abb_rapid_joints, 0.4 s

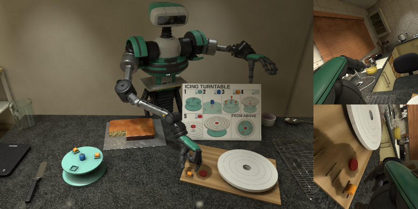R joints 62 30 -61 63 45 -43 -25, 700 -213 55, 40 -38 -84, 68 74 -1, 25, tips 15 19 125, 15 74 125, 7 43 74, -10 40 66, -21 39 60. L joints 76 63 -59 115 34 -51 68, 599 199 367, 62 -24 -74, -78 -8 -63, 96, tips 15 12 123, 21 -106 124, 4 -106 125, -13 -107 122, -28 -104 102. Torso joints 349. Base. Camera 1363 -652 787, -81 35 -48, 40 92 0
T_ROB_R: MoveAbsJ [61.6,30.3,-61.0,62.8,45.2,-43.0,-25.5], vmax, fine, tool0;
T_ROB_R: g_MoveTo 24.6;
T_ROB_R: Set_thumb [15.2,19.3,124.6];
T_ROB_R: Set_index [15.5,74.5,125.1];
T_ROB_R: Set_middle [6.5,43.3,74.3];
T_ROB_R: Set_ring [-9.8,39.9,66.2];
T_ROB_R: Set_little [-21.5,38.7,59.9];
T_ROB_L: MoveAbsJ [75.7,63.1,-59.1,114.8,33.8,-50.8,67.9], vmax, fine, tool0;
T_ROB_L: g_MoveTo 96.0;
T_ROB_L: Set_thumb [15.1,12.0,123.1];
T_ROB_L: Set_index [21.1,-105.7,124.2];
T_ROB_L: Set_middle [4.0,-106.2,125.3];
T_ROB_L: Set_ring [-12.5,-106.9,121.5];
T_ROB_L: Set_little [-28.1,-104.4,102.2];
Set_torso [349.3];
Set_base [0.0,0.0,0.0];

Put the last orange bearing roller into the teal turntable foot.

T_ROB_R: MoveAbsJ [61.9,28.3,-63.5,59.3,44.1,-41.0,-23.1], vmax, fine, tool0;
T_ROB_R: g_MoveTo 14.3;
T_ROB_R: Set_thumb [15.1,25.7,124.1];
T_ROB_R: Set_index [15.5,68.9,125.1];
T_ROB_R: Set_middle [6.5,43.3,74.4];
T_ROB_R: Set_ring [-9.9,39.8,66.1];
T_ROB_R: Set_little [-21.5,38.7,58.9];
T_ROB_L: MoveAbsJ [75.8,63.1,-59.0,114.8,33.9,-50.9,67.8], vmax, fine, tool0;
Set_torso [348.5];
